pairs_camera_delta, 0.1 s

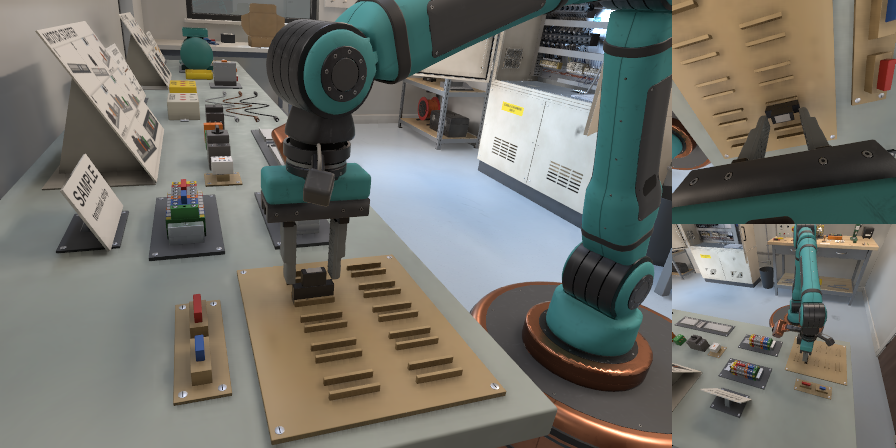R -28 52 537, -6 91 42, -96 7 -28, 42. Camera 312, 5 -91 -42

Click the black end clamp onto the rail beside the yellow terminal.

position x=+0 y=+0 z=+0 grip=-40
